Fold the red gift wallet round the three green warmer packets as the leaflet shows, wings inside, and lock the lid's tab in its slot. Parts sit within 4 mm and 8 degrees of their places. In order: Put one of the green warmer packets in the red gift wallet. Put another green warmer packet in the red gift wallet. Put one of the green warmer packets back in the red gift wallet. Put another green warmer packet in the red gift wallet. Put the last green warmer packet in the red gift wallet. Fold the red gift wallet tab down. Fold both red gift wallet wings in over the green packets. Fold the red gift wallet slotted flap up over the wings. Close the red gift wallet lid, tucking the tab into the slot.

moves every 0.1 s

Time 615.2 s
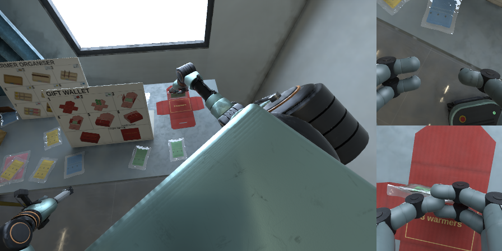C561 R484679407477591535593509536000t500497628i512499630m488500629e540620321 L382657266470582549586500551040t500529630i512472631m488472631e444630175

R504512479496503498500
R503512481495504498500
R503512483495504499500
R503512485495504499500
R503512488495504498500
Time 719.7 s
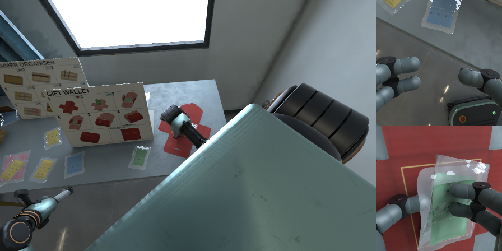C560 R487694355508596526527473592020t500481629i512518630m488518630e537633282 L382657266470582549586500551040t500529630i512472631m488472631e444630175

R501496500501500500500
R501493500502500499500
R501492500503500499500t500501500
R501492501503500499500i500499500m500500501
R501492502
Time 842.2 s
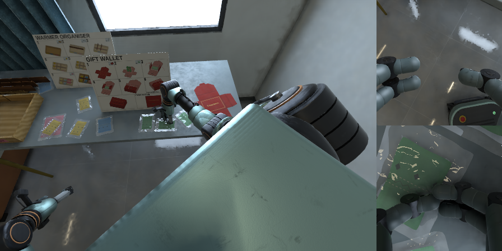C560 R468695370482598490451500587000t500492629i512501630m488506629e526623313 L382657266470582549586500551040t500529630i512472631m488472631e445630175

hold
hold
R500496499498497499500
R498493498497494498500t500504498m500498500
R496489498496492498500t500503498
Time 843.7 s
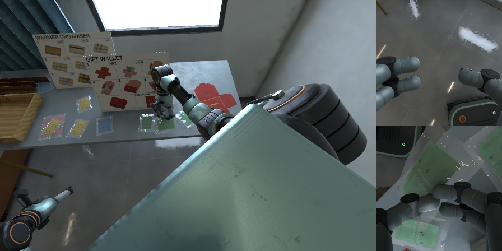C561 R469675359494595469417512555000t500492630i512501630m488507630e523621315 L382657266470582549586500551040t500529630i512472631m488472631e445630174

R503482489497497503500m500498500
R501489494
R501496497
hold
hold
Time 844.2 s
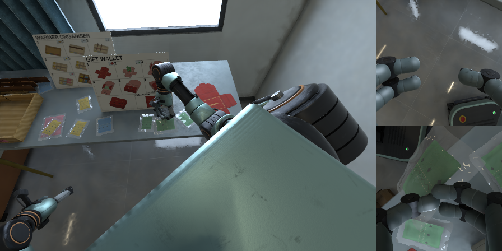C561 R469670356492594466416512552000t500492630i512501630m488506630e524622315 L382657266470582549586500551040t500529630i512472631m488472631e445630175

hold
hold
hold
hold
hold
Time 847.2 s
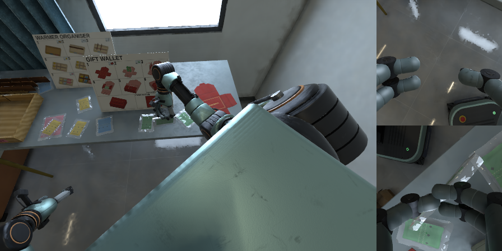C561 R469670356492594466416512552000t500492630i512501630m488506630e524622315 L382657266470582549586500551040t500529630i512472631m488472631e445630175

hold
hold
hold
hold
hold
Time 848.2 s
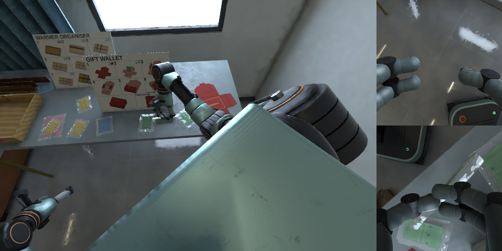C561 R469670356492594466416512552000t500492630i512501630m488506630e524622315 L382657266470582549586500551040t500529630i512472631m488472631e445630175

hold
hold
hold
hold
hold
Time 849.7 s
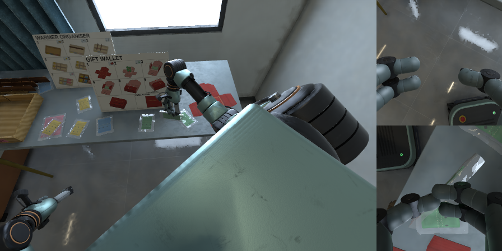C561 R478669363485596474441512580000t500492629i512501630m488506630e537622317 L382657266470582549586500551040t500529630i512472631m488472631e445630174

R516497510503519498500
R517498510502518498500
R517498511501518498500
R516498512501519498500
R515497511502519499500
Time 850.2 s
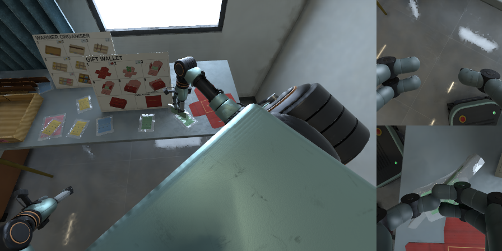C561 R486668370482597483472511595000t500492629i512501630m488506630e547621318 L382657266470582549586500551040t500529630i512472631m488472631e444630175

R516498511501519499500
R515498512500519500500
R514498512500519500500
R515499512501519500500
R515498512501519500500
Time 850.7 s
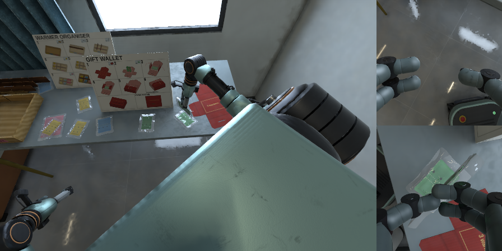C561 R494668376478597491506510599000t500492629i512501630m488506630e557618320 L382657266470582549586500551040t500529630i512472631m488472631e444630175

R515498512500519500500
R514498511500518500500
R515499512500519500500
R514499513500519500500
R514499513500519500500
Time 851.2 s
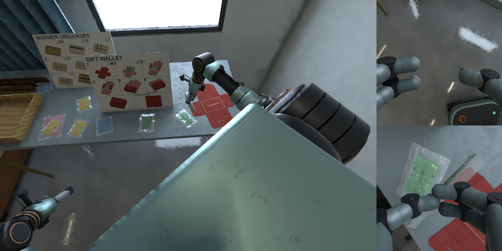C561 R501668384477597499539511591000t500492629i512501630m488506630e564614322 L382657266470582549586500551040t500529630i512472631m488472631e444630175

R513498513501519500500
R513499513501519500500
R512499513500519500500
R512500513500519500500
R512500514500519500500
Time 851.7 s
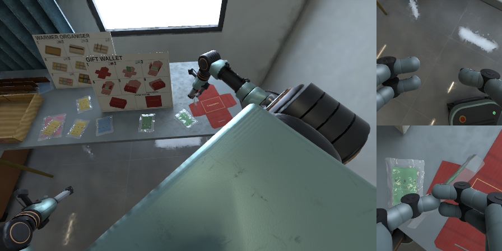C561 R508668391478597507568510573000t500492629i512501630m488506630e568611324 L382657266470582549586500551040t500529630i512472631m488472631e444630175

R512500514500519500500
R512499515501519500500
R511499514501519500500
R511500514501519500500
R511500514500519500500
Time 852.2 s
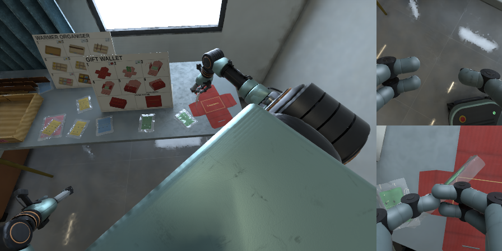C561 R514668399481597514589510545000t500492629i512501630m488506630e569609325 L382657266470582549586500551040t500529630i512472631m488472631e444630175

R511500515501519500500
R511500515501519499500
R510500514501519499500
R509500514501519499500
R510501515502519499500
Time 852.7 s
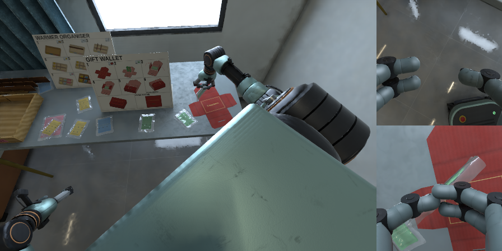C561 R519669408488597520599509513000t500492629i512501630m488506630e566609327 L382657266470582549586500551040t500529630i512472631m488472631e444630175

R510501516502519499500
R509500516502519500500
R509500515502519500500
R509501515502519499500
R509500515502518499500
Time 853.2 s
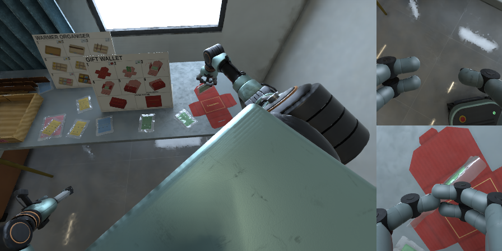C561 R524670417497597526597509479000t500492629i512501630m488506630e561609330 L382657266470582549586500551040t500529630i512472631m488472631e444630174

R509500514501517499500
R507500510501513499500
R504500506501510500500
R502499502501505500500
hold
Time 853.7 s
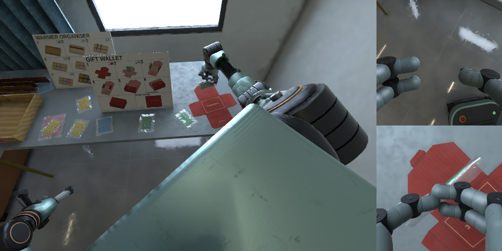C561 R527671422503596527591508458000t500492629i512501630m488506630e556607333 L382657266470582549586500551040t500529630i512472631m488472631e444630174

hold
R500498499
hold
hold
R502506495
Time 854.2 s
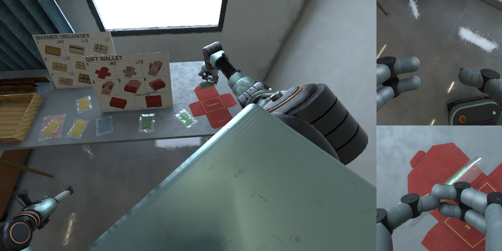C561 R527671422503596527591508459000t500492629i512501630m488506630e556607333 L382657266470582549586500551040t500529630i512472631m488472631e444630174

R503514491
R505516484
R507512480
R509509477
R509507476
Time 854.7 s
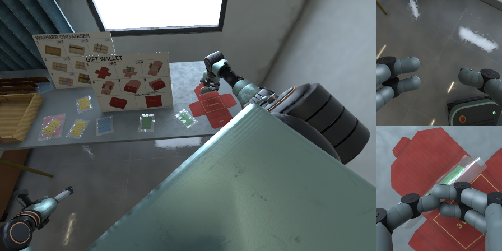C561 R530678415504596527591508459000t500492629i512501630m488506630e562611327 L382657266470582549586500551040t500529630i512472631m488472631e444630174

R507507476
R507508478
R507509480
R507510481
R506510482
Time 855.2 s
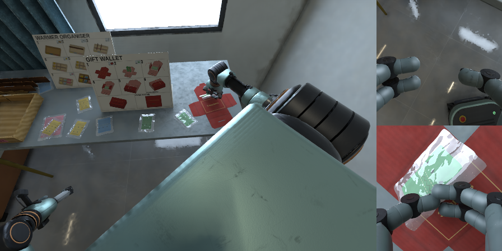C561 R534683404503596527591508459000t500492630i512501630m488506630e572612321 L382657266470582549586500551040t500529630i512472631m488472631e444630175

R506511482
R505510485499500500500
R504510487498500501500
R503511489
R504512490498500501500
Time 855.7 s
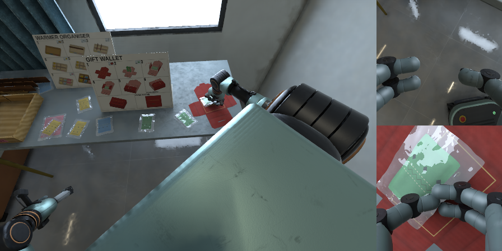C561 R536689397503597525591508458000t500492630i512501630m488506630e576613316 L382657266470582549586500551040t500529630i512472631m488472631e444630175

R503509491
R503508490498500501500
R503506490
R503505491499500501500
R502502494
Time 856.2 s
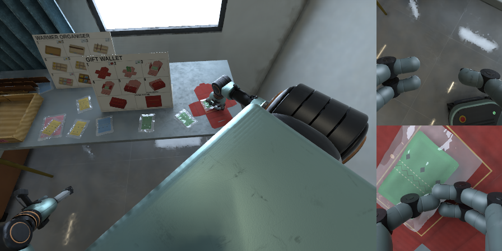C561 R538694392501597523590509458000t500492630i512501630m488506630e577613314 L382657266470582549586500551040t500529630i512472631m488472631e444630175

hold
hold
hold
hold
hold
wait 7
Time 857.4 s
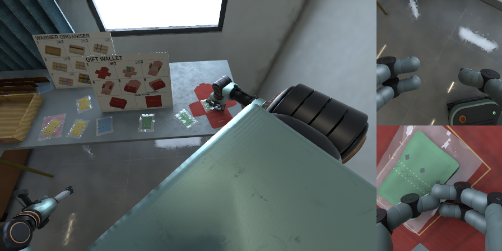C561 R538694392501597523590509458000t500492630i512501630m488506630e577613314 L382657266470582549586500551040t500529630i512472631m488472631e444630175

hold
hold
hold
hold
hold
hold
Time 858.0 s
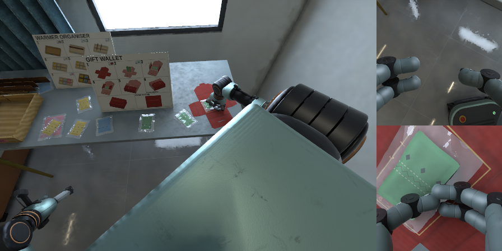C561 R538694392501597523590509458000t500492630i512501630m488506630e577613314 L382657266470582549586500551040t500529630i512472631m488472631e444630175

hold
hold
hold
hold
hold
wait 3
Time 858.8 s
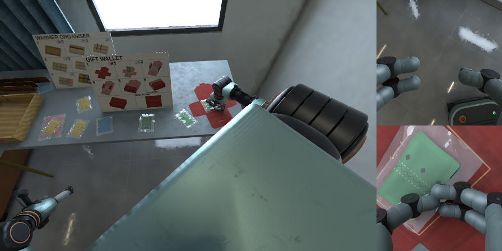C561 R538694392501597523590509458000t500492630i512501630m488506630e577613314 L382657266470582549586500551040t500529630i512472631m488472631e444630175

hold
hold
hold
hold
hold
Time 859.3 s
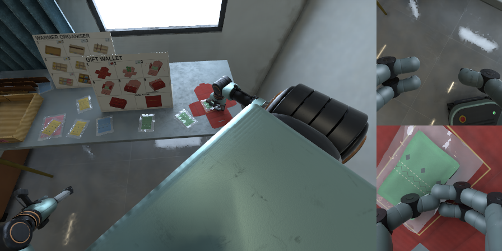C561 R538694392501597523590509458000t500492630i512501630m488506630e577613314 L382657266470582549586500551040t500529630i512472631m488472631e444630175

hold
hold
hold
hold
hold
hold
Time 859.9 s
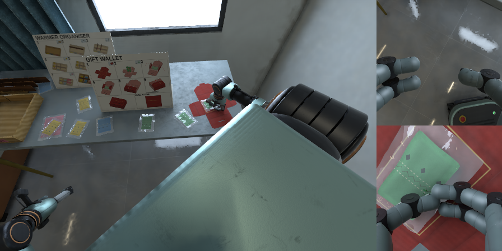C561 R538694392501597523590509458000t500492630i512501630m488506630e577613314 L382657266470582549586500551040t500529630i512472631m488472631e444630175

hold
hold
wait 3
R501499497500501500500
R502500496500502500500
R502500495500502500500
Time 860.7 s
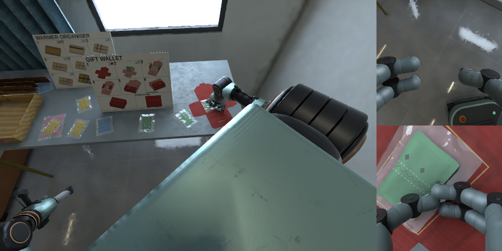C561 R538694391501597522590509457000t500492630i512501630m488506630e578613314 L382657266470582549586500551040t500529630i512472631m488472631e444630175

R502500495500502500500
Rt500499499i500504500m500502500
Rt500494500i500510501m500506500
Rt500491500i500514501m500510501
Rt500492500i500513501m500509501
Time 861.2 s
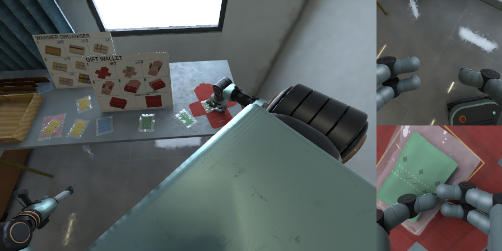C561 R539694390502597522589509455004t500488629i512508630m488510630e578613313 L382657266470582549586500551040t500529630i512472631m488472631e444630175

Rt500493500i500509501m500508501
Rt500497500i500504500m500504500
Rt500499500
Rt500501500
R501499498
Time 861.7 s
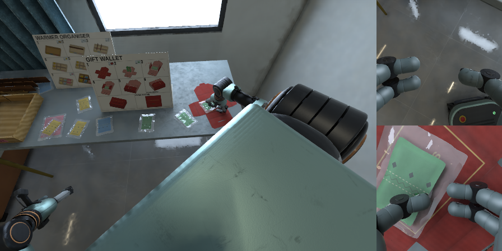C561 R539694390502597522589509455017t500482630i512516630m488517630e578613313 L382657266470582549586500551040t500529630i512472631m488472631e444630175

R502499498m500500501
R504499497
R504499497
R504500497
R503500498
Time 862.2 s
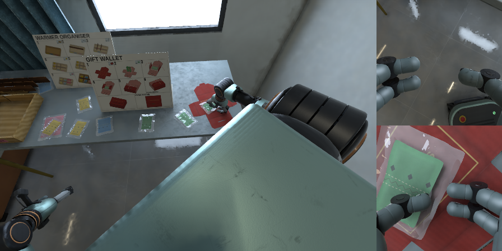C560 R541695389502597522589509455016t500483630i512516631m488515630e580612313 L382657266470582549586500551040t500529630i512472631m488472631e444630175

hold
R501499499
R501496499
R501494499
R500492499
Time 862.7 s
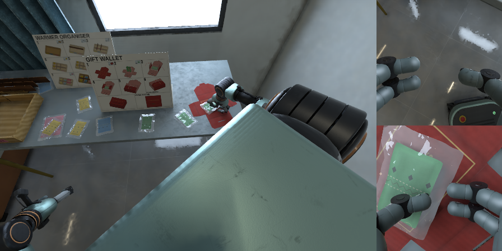C561 R541693389502597522589509455016t500483630i512516631m488516631e581611313 L382657266470582549586500551040t500529630i512472631m488472631e444630175

R500492499
R500494499m500499500
hold
hold
R501498499t500498500i500503500m500503500
R502498499t500496500i500504500m500504500
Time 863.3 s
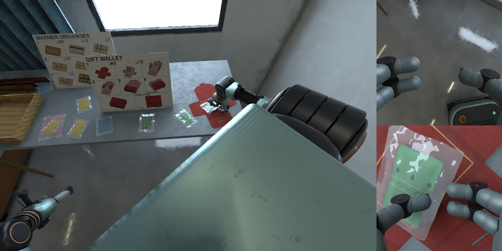C561 R541692389502597522589509455017t500483630i512516631m488516631e582610313 L382657266470582549586500551040t500529630i512472631m488472631e444630175

R503499498t500495500i500505500m500505500
R503499498i500503500
R503499498t500496500i500504500m500505500
R504499498m500503500
R504499498t500495500i500505500m500505500
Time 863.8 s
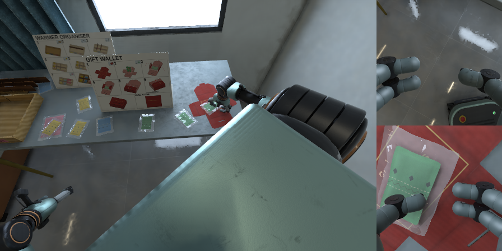C561 R543692389502597522589509455029t500477629i512522631m488523631e584609313 L382657266470582549586500551040t500529630i512472631m488472631e444630175

R503499498t500497500i500503500m500502500
R503499498t500494500i500506500m500506499
R503499498t500498500i500502500m500503499
R503499499t500494501i500506500m500506500
R503499498t500498500i500502500m500502500
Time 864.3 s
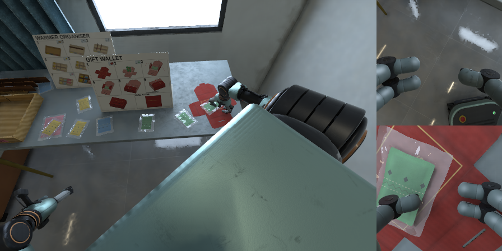C561 R544692388502597522589509455040t500471630i512528631m488528630e585608313 L382657266470582549586500551040t500529630i512472631m488472631e444630175

R503498498t500494503i500507503m500506503
R503496497t500498500i500502500m500502500
R503495497t500495505i500507506m500507506
R503495497
R503495497t500494508i500506508m500506508
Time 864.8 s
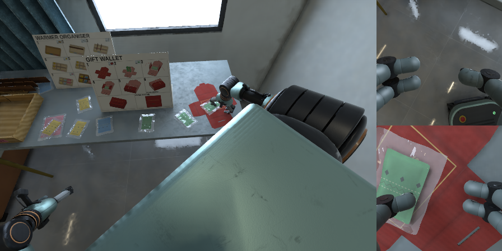C561 R546691388502597522589509455054t500465634i512536636m488535635e588606313 L382657266470582549586500551040t500529630i512472631m488472631e444630175

R503495497t500496504i500502503m500503503
R503495497t500494507i500505506m500505506
R503495498t500498502i500502502m500502502
R503495498t500495506i500505507m500505507
R503496497t500497504i500504505
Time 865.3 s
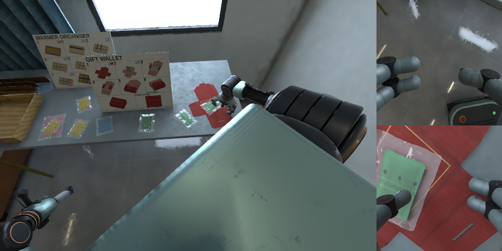C561 R547689387502597522589509455066t500458642i512542642m488542642e590603314 L382657266470582549586500551040t500529630i512472631m488472631e444630175

R502497498i500503504m500503504
Rt500498501
hold
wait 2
R499491499501498500500t500507494i500491489m500491489
R498485500502495499500t500512488i500487484m500487484
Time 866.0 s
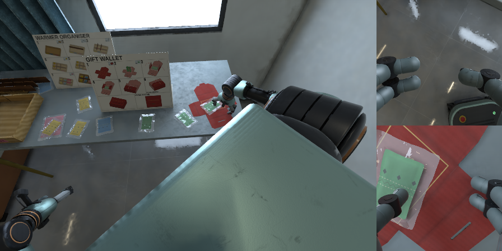C561 R547687387501597523589509456070t500455644i512543645m488542645e592601314 L382657266470582549586500551040t500529630i512472631m488472631e444630175

R497488502503490498500t500512485i500488486m500488486
R495496503504486498500t500510489i500496493m500496493
R493500504505483498500i500497498m500497498
R492500504505481498500t500503502i500501500m500501500
R493499504505481498500t500495508i500498499m500498499
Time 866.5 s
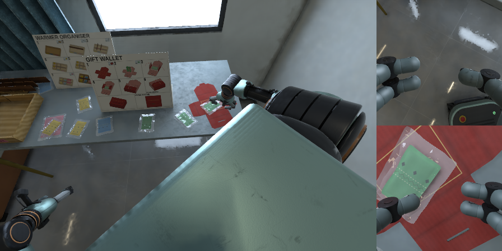C561 R544685389498596530598508481043t500471630i512531631m488531631e593600314 L382657266470582549586500551040t500529630i512472631m488472631e444630175

R493499503505482498500t500495504i500497500m500497500
R493500503506481498500t500497499i500498499m500499499
R493500504506481498500t500503495i500497499m500497499
R493500505505481498500t500501497i500499500m500499500
R493499505505481498500t500503497i500498499m500497499
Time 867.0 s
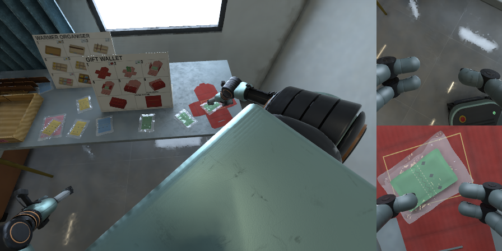C560 R540685392490593536599504516043t500468631i512528630m488528630e593601313 L382657266470582549586500551040t500529630i512472631m488472631e444630175

R493500504506481498500i500500501m500500501
R494500504506481498500t500500499i500499500m500499500
R494500504505482498500t500502499i500501500m500501500
R493499504505481498500m500501500
R493500504505481498500t500502500
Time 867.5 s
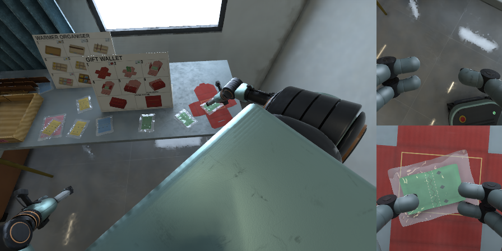C560 R537685395481590540588497548040t500470629i512528630m488528630e592602313 L382657266470582549586500551040t500529630i512472631m488472631e444630175

R493500504506481498500
R493499504505482498500
R494499504505484498500
R495498504504487499500
R497499502503491499500
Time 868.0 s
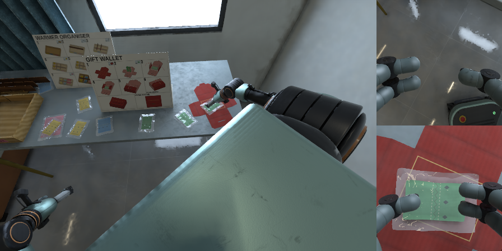C561 R533686397471587540569490571040t500471630i512528630m488528630e591603313 L382657266470582549586500551040t500529630i512472631m488472631e444630175

R499499500502495500500
R499499499
hold
hold
R500506498
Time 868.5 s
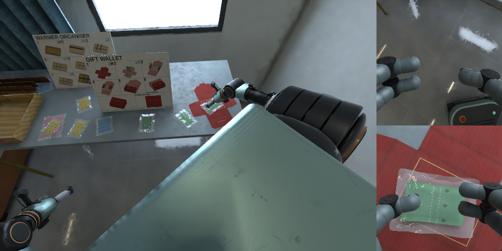C561 R532686398470586540566488574040t500471630i512528630m488528630e590603313 L382657266470582549586500551040t500529630i512472631m488472631e444630175

R500513498499500500500
R501515498
R501512499
R500508499
R500506499
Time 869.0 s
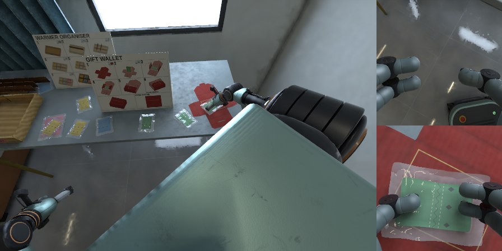C561 R533693397469587540566489574040t500471630i512528630m488528630e586608312 L382657266470582549586500551040t500529630i512472631m488472631e444630175

hold
hold
R501499500501503499500
R501499501501506499500
R501499501500508500500
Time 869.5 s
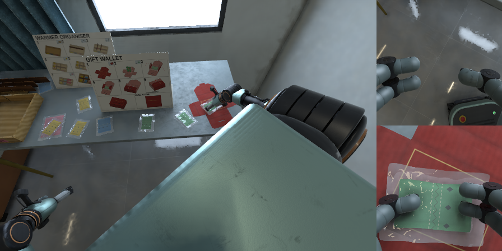C560 R533693398472587542570488571040t500471630i512528630m488528630e585609311 L382657266470582549586500551040t500529630i512472631m488472631e444630175

R501499501500509500500
R501499501500509500500
R501499501500509500500
R502499501500509500500t500499500
R502499501501509500500
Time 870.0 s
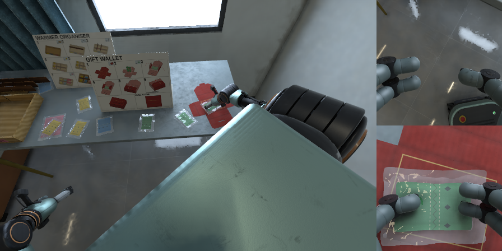C560 R534694399479587545580489559040t500471630i512528630m488528630e584611310 L382657266470582549586500551040t500529630i512472631m488472631e444630175

R502499501501509500500
R501499501500509500500
R501499501500508500500
R501499501500507500500
hold
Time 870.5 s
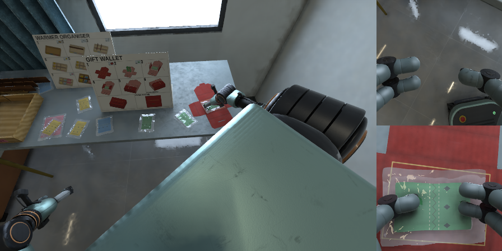C560 R535694400486587548588489546041t500470630i512528630m488528630e582612310 L382657266470582549586500551040t500529630i512472631m488472631e444630175

hold
Rt500501499
hold
Rt500501500
R501499499500502500500
R502499500500504500500
R502499500500504500500
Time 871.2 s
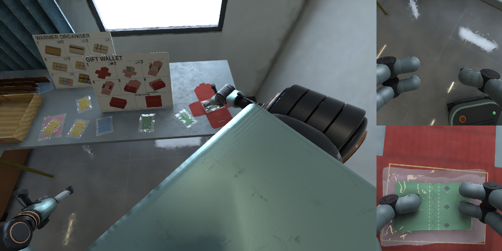C560 R535694400488587548589489543040t500471629i512528630m488528630e582613310 L382657266470582549586500551040t500529630i512472631m488472631e444630175

R502499500500504500500
R501499500500505500500
R501499500500505500500
R501499500500504500500
R502499500500504500500
